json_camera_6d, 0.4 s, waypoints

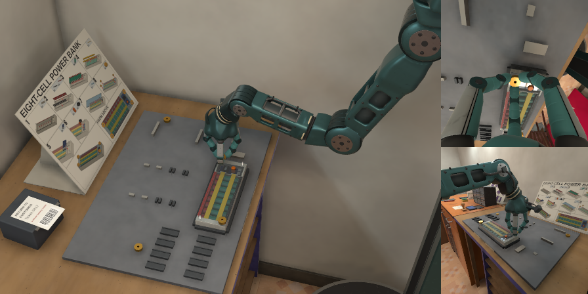R 3 24 1735, 0 73 68, 82 39 -42, 16, tips 0 -15 152, 15 9 152, -14 8 152. Base. Camera 1267, 0 -73 -68
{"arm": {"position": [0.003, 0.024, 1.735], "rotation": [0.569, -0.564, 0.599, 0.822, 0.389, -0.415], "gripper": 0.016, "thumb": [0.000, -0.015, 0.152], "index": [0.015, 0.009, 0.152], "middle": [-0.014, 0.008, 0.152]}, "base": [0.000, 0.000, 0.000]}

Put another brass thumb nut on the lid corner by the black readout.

{"arm": {"position": [0.004, 0.026, 1.738], "rotation": [0.692, -0.495, 0.525, 0.722, 0.473, -0.505], "gripper": 0.001, "thumb": [0.000, -0.009, 0.149], "index": [0.006, 0.002, 0.147], "middle": [-0.007, 0.004, 0.148]}, "base": [0.000, 0.000, 0.000]}
